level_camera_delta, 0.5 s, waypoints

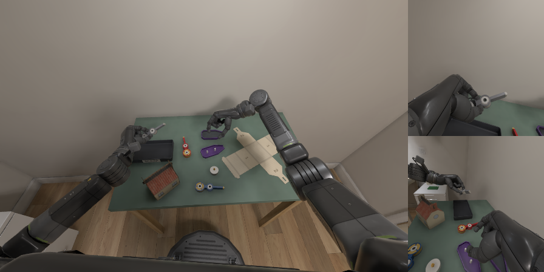R 46 519 444, -37 85 -37, -86 -16 49, 22, tips 15 21 124, 16 72 126, 6 44 75, -10 40 67, -21 40 59. L -233 502 431, 44 59 67, 56 40 -72, 3, tips 15 -32 124, 16 -55 126, 6 -45 63, -10 -43 57, -22 -42 51. Base. Head 3 50. Camera 1453, 0 77 64, 100 0 0

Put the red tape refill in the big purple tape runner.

R415537498561456478499t500500500i500500500m500500500r499500500l499500499 L482498499504498499497t501496499i501504499m500501503r500501502l501501501 B500500500
